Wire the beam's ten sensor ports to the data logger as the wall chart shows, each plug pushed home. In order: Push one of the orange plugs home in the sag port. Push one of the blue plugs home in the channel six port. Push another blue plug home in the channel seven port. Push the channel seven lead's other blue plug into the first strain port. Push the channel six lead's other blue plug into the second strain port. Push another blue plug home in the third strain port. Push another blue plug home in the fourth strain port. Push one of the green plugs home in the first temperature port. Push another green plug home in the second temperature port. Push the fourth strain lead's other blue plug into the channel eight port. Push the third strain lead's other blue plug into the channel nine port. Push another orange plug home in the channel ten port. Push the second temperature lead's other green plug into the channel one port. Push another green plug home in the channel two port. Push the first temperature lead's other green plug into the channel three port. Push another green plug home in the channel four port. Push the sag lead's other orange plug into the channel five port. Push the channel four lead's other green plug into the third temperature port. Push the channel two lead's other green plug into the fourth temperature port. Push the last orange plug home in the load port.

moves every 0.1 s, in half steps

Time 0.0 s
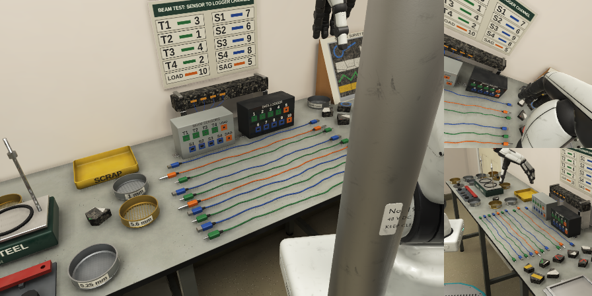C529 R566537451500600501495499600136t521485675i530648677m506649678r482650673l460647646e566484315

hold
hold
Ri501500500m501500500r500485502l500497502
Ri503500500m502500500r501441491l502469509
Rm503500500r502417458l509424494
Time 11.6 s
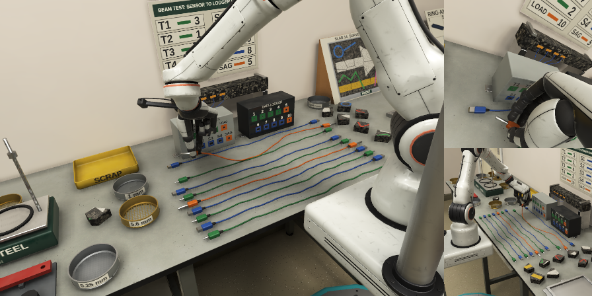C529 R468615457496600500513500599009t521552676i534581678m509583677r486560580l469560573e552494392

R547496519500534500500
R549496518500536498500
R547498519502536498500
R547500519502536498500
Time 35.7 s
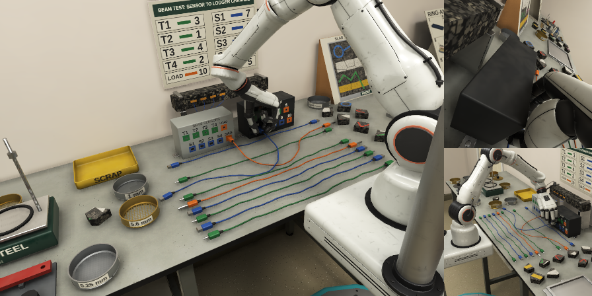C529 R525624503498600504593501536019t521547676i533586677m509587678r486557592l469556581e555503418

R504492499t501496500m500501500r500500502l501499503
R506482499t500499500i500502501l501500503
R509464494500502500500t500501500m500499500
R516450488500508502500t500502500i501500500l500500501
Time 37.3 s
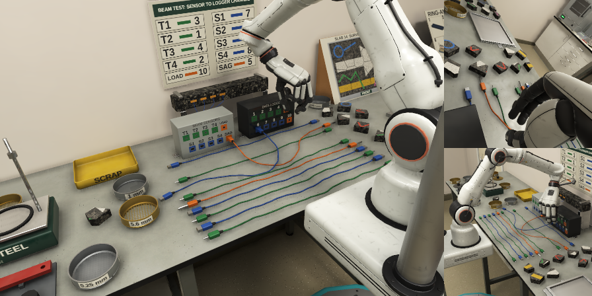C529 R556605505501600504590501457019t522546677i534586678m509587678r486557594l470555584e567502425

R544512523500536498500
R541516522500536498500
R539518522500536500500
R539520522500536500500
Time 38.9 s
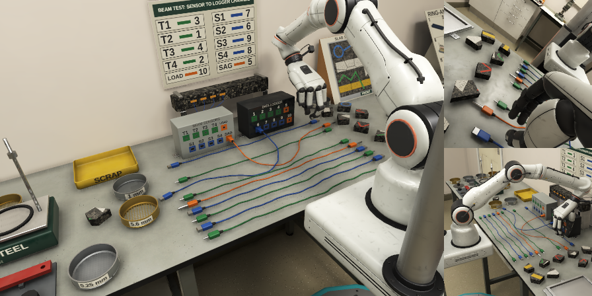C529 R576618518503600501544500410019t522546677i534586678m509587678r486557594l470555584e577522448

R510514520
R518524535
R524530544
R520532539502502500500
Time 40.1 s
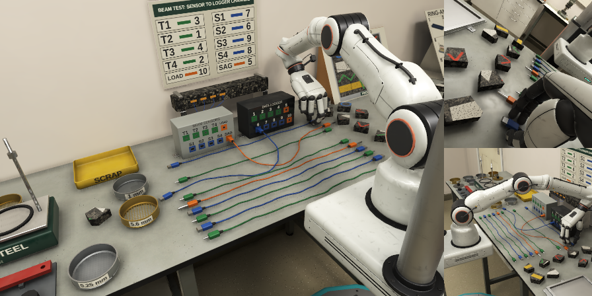C529 R581630528503600502543500410019t521547677i534586678m509587678r486557594l470555584e578538457

hold
Rt500505500i500493500m500495500
Rt500501500i500498500m500499500
Rt501511497i499494498m499495498r500501498l501500499
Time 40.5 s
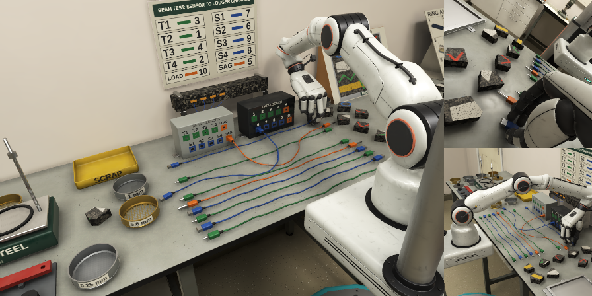C529 R581630528503600502543500410012t522548677i534581679m509582678r486557594l470555584e578538457

Rt502522492i498489495m499490495r500500496l501501496
Rt503530488i497485494m499487493r500500496
Rr500500496l501501496
R502500498t503529489m499487494r500500496l501501497
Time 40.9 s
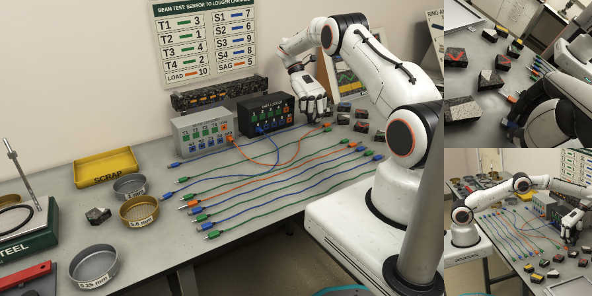C529 R581630529503600502543500410009t521551676i534580678m509581677r486557589l470557579e578538457

R502496498r500500496l501501497
R501484496500498500500i496485494r500501496l500501497
R499468496500496500500r500501496l500501497
R494456489500488500500
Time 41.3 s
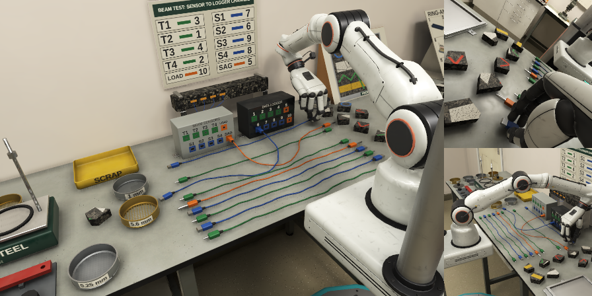C529 R580626528503600502546500411009t521551676i533580678m508581677r486558584l470558575e578536456

R487450476500476500500r499501496l500501497
R483450467500468500500
R480456463500464500500
R478460462500462498500r500502499
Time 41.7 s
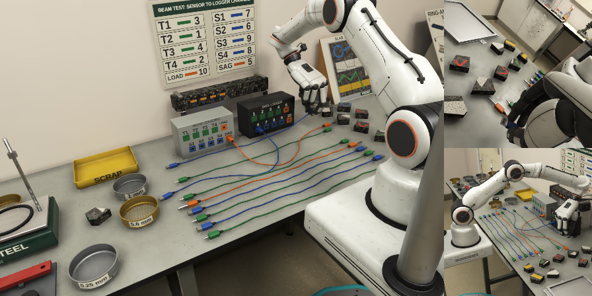C529 R577616522502600503566501425009t521551676i533580678m508581677r486558580l469559573e575521447

R476462462500462498500
R476464462498464498500
R474468465498464500500r499502499
R473472467500464500500
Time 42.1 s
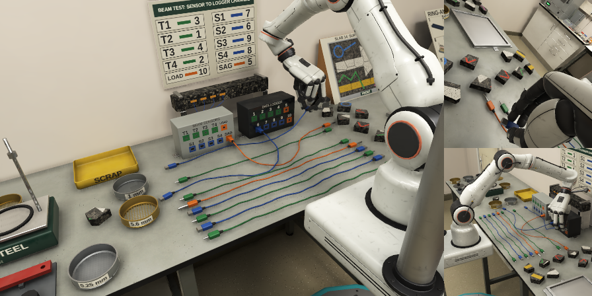C529 R571609514501600504584501447009t521551676i533580678m508581677r486561580l469559573e573508436

R469476468500462498500
R465482469500462498500
R459486470500464500500
R457494472500464500500
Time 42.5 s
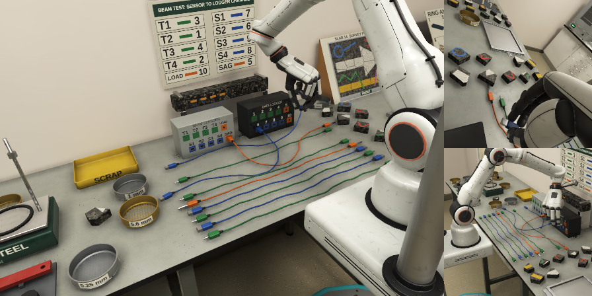C529 R562605508500600504596501473009t521551676i533580678m508581677r485561580l469559572e570500425

R456500475500464500500
R456506475500464500500
R456510475500462500500
R460516476500462500500
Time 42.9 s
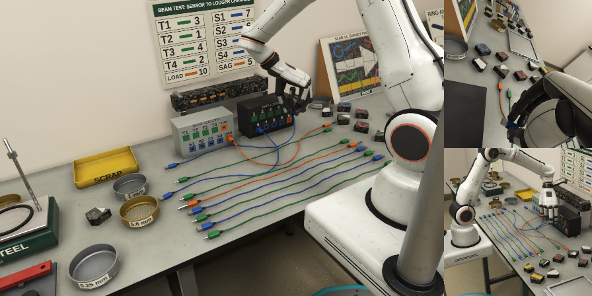C529 R552608502500600504600500502009t521551676i533580678m508581677r485561580l469559572e568496417

R460520476500464502500
R462524475500464502500
R462526475500462500500
R463532481500466500500
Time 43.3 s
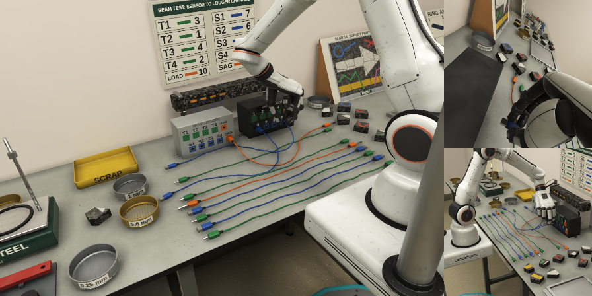C529 R544614497499600504596500529009t521551676i533580678m508581677r485561580l469559572e567494411

R467536489500472502500
R475540497500478502500
R485538507500488502500
R492526510
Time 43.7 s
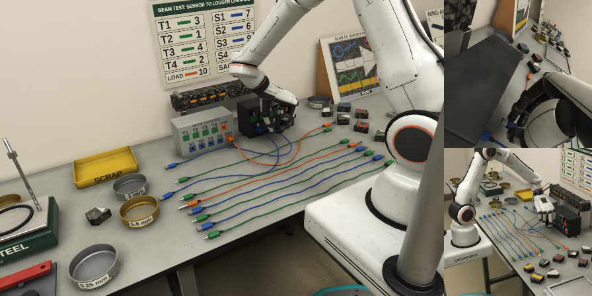C529 R538622498498600503591500542009t521551676i533580678m508581677r485561580l469559572e564495412

R497510505
hold
R502498500
hold
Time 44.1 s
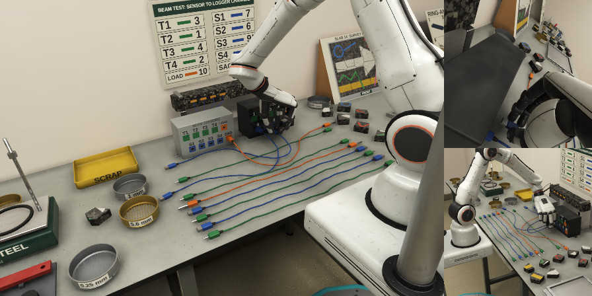C529 R538623498498600503591501542009t521551676i533580678m508581677r485561580l469559572e563496413

hold
hold
hold
hold
hold
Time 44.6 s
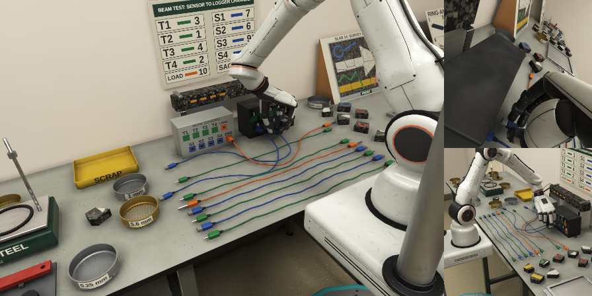C529 R538623498498600503591501542009t521551676i533580678m508581677r485561580l469559572e563496413

R495498513500502500500
R487498527500504500500
R487498527
R494498518
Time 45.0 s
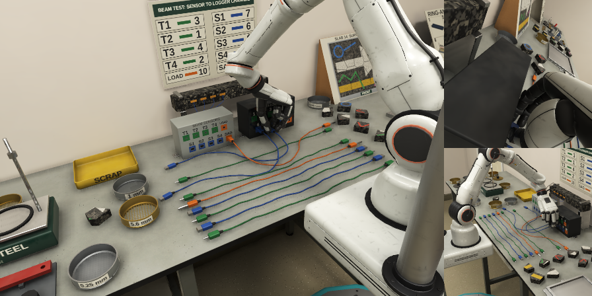C529 R535623503498600503592500540009t521551676i533580678m508581677r485561580l469559572e561498416

R496498511
R497498507
R499500506502500500500
R499498506
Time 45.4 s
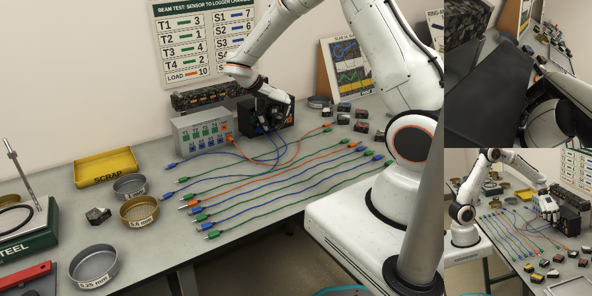C529 R535623505498600504592500540009t521551676i533580678m508581677r485561580l469559572e560500418

R497498505
R497498505
hold
hold
hold
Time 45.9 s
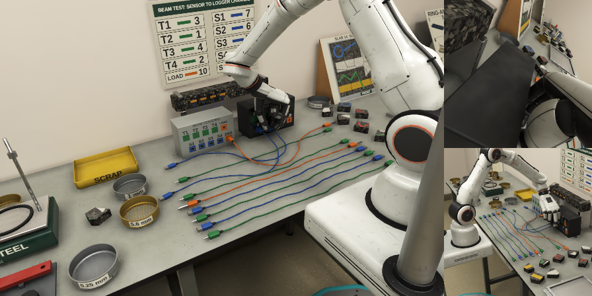C529 R534623506498600504592500540009t521551676i533580678m508581677r485561580l469559572e560500418

R498498502500504502500
R497496505500510502500
R497498507500510500500
R497498507500506500500
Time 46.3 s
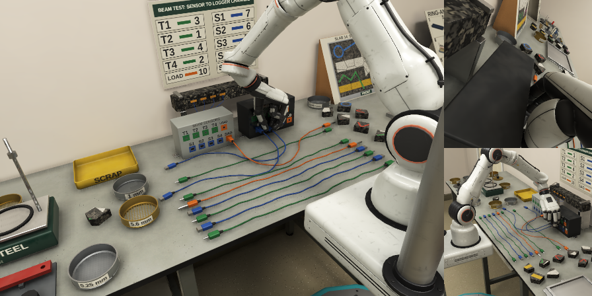C529 R534623506498600504594500535009t520551676i533580678m508581677r485561580l469559572e559501420

hold
hold
hold
Rt501515495i499492497m500493497
Rt501500500i500499500m500499500
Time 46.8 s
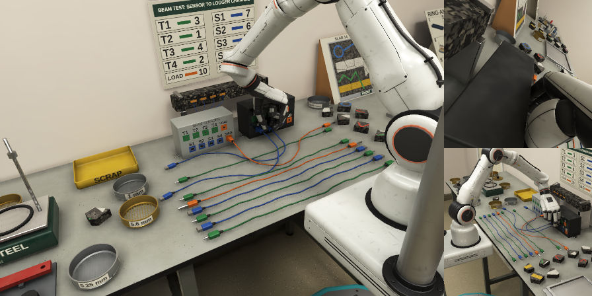C529 R534623506498600503594500534010t520550676i533580678m508582677r485561580l469559572e559502420

Rt500499500i500501500m500501500
Rt500499500i500502500m500501500
Rt500499500m500501500
hold
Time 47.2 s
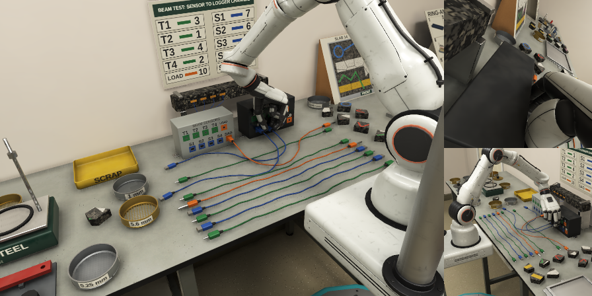C529 R534623507498600504594500534013t519549676i533582678m508585678r485561580l469559572e559502420

R501500496t501498500m500500499
R505504487502496502500
R507506484t501498500
R503504487500498500500t500497500r501500500l499500500
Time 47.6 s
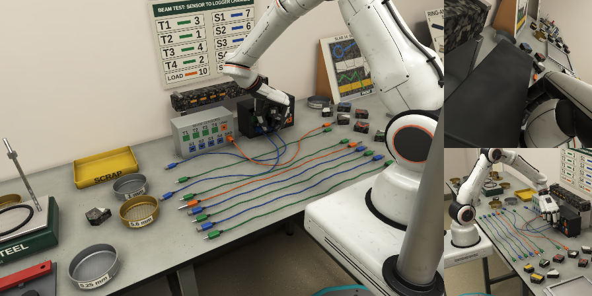C529 R534624505497600505593501536013t522550675i533583678m508585677r485561580l469559572e559500419

R501502494m500499500
Rt499496501i499500499
Rt498495501i499499499
Rt499495502i500499500m501497501r500496514l502496512
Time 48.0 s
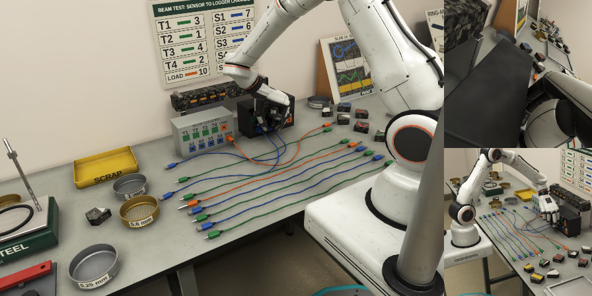C529 R534624505498600505593501536013t522550675i533584678m508584677r486560580l468559573e559500418

Ri501501500
Rm500496500
Rm500494500
Rt500504499i500497499m500497498
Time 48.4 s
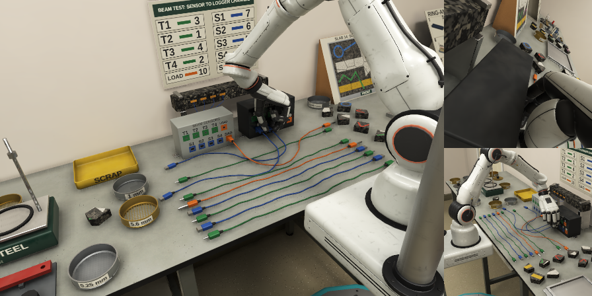C529 R534624505498600504593501536012t522549676i534584678m509579679r486557593l470555584e560500418

Rt501515496i499491498m500493496r499501497l501501497
Rt502526491i498487496m499489494r500500496l501501496
Rt502520493i498490497m499490495r500500496
R498498500t501518494m499490496r500500496l501501496
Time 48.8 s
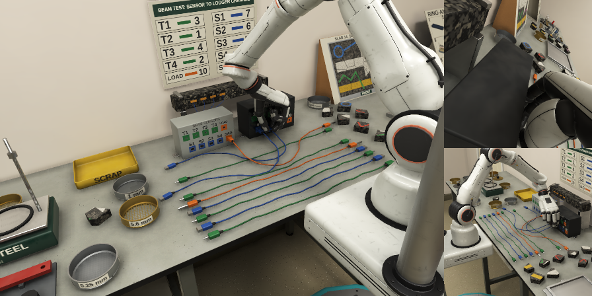C529 R534624505498600504593500536007t522552676i534582678m509579677r486557589l470556580e559501418

R494494501r500500496
R491494506t502519493i498489496m499490495r500501496l501501497
R490494512t502522492i498487496m499488495r500501496l500501497
R489496517t502525491i498485495m499487494r499501496l500501497
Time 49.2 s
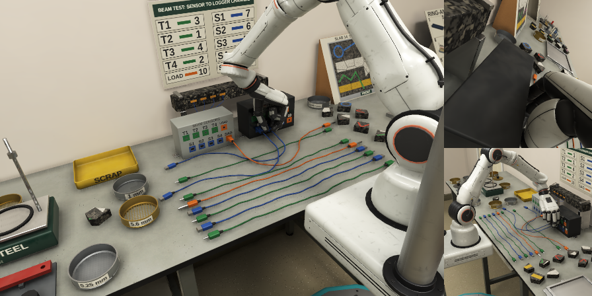C529 R533624505499600504594500535007t521553675i534583678m508579678r486558584l470558576e559501419

R488496519t503526490m500486494r499501496l500501497
R488496519m500486493l500501497
Rt504526490r500502498l500501498
hold
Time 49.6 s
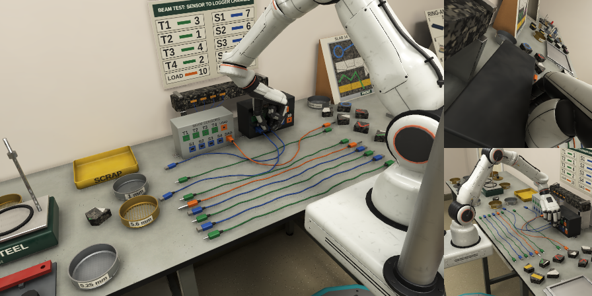C529 R533624506499600504594500535006t521553675i534583678m508579678r486560580l469559572e558502420

hold
R495498507t503523491i497487495m500488494l500500501
R501498504t502509496i498496497m500498497r500498503l502497503
R502498502t500494500i500506499m500509499r500498509l501498506
Rt500488501i500509500m500512500r500498507l501498507
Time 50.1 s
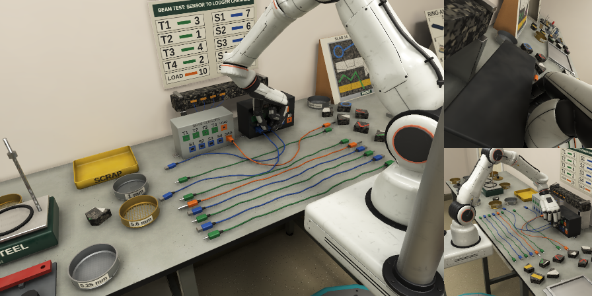C529 R533624506498600504593500536010t521552675i533585677m509582676r486558584l470557576e558502420

R502496502t500486502i500509501m500512502l500499505
R504496499t500486502i500507501r500500503
R502492498t501486503m500501501r500500503l500500502
R499484496t501486503i500499500m500499500r500500503l500500503
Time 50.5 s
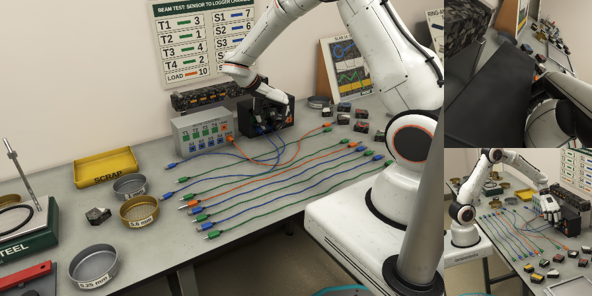C529 R534623507498600504593500536027t521546675i534595678m509593678r486557590l469556581e559501419

R498466490t500486503r500500503
R490450480498498502500t500487502i500498500r500500503l501500502
R460462466497494505500t499490501
R431482455495494505500t500504499
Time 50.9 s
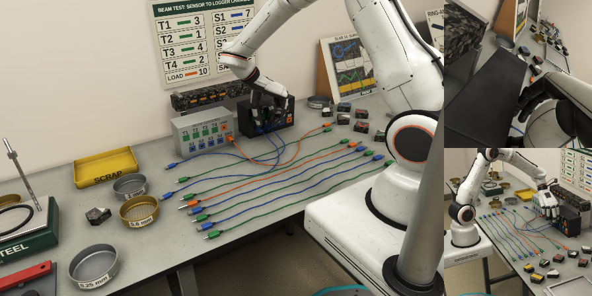C529 R530616502496600503593502538039t522532678i534592678m509592678r486557594l470556584e561498414

R415494448495492505500t500508499
R413498449493492508500t500508499
R413500449494492509500
R412498449494490509500
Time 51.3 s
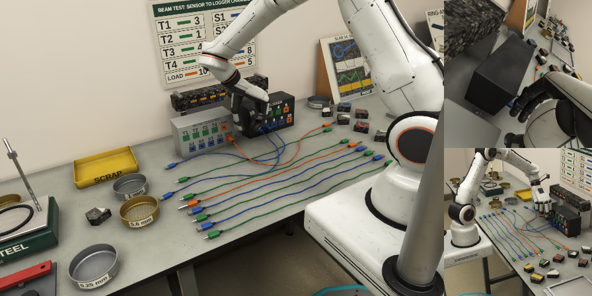C529 R511615491492600499590508543031t522540677i534592678m509592678r486557594l470556584e555498411

R413498449494490509500
R413498449494492509500
R413500449492492510500
R412498449492492510500
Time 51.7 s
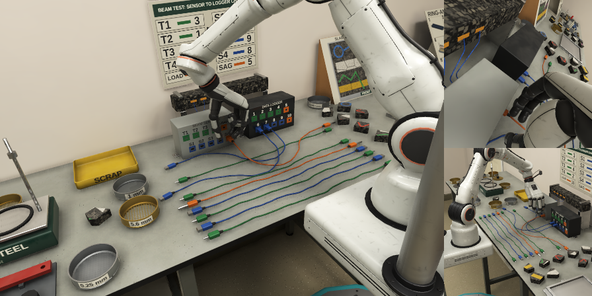C529 R491615479487599494587514548031t522540677i534592678m509592678r486557594l470556584e549501408

R412498449494490509500
R412500449494490509500
R412502449492492510500
R414504451494492509500
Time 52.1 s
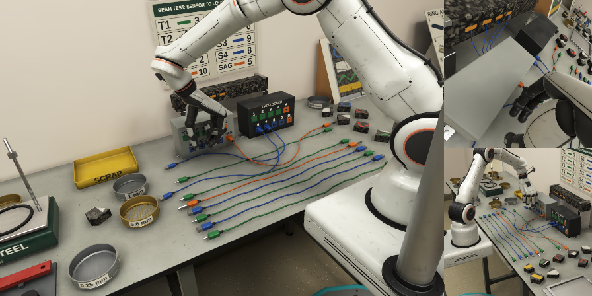C529 R471616467482598488582521553031t522540677i534592678m509592678r486557594l470556584e541505406

R416506452494492511500
R423508455494492509500
R442508465495492507500
R461506478497494507500
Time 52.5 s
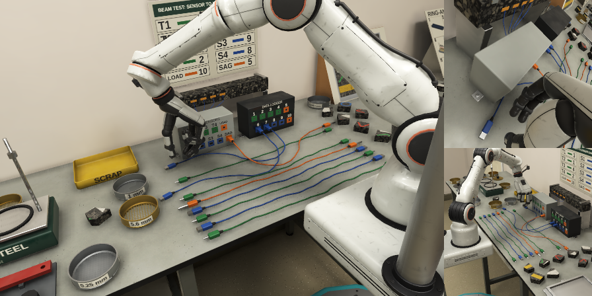C529 R454618457479596484578527556031t522540677i534592678m509592678r486557594l470556584e534511404

R481500490
R495498497499500504500
hold
hold
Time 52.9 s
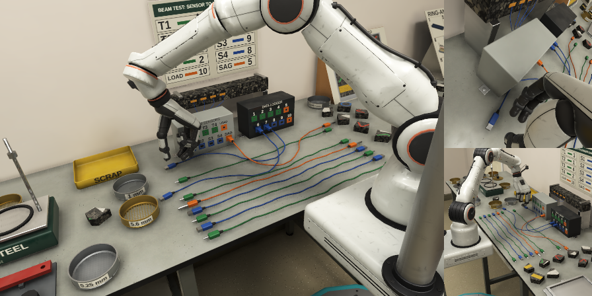C529 R451618456477596483577529557031t522540677i534592678m509592678r486557594l470556584e533511403

R499500506502510502500
R494504511507520503500
R491508516511526504500
R490510519511530506500
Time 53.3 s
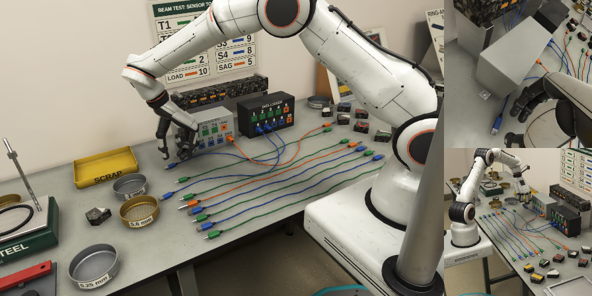C529 R450619459473596490583528548031t522540677i534592678m509592678r486557594l470556584e531514404

R490510519511532506500
R490510519511532506500
R489512517511530506500
R491516514509526504500
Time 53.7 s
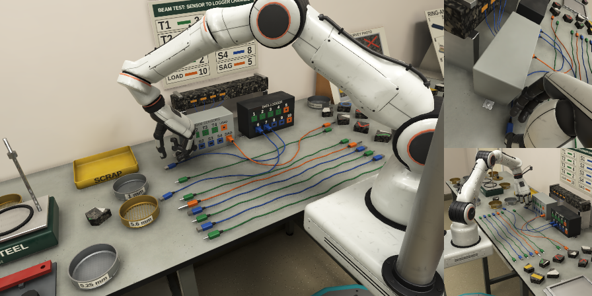C529 R447622464469595506591528529031t522540677i534592678m509592678r486557594l470556584e527518405

R493520506505516503500
R493524497
R487516486496494499500
R481504477489488498500
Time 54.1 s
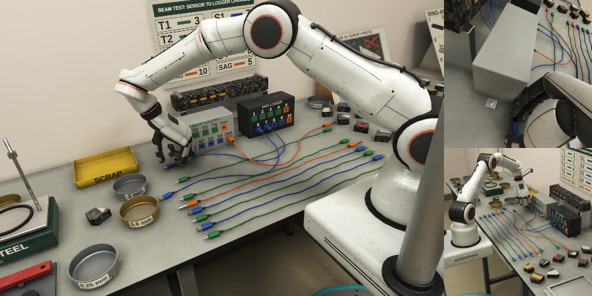C529 R444627463469595508593529524031t522540677i534592678m509592678r486557594l470556584e524523406

R479496476489482498500
R480498476489478498500
R480498474489474496500
R478498474489472496500
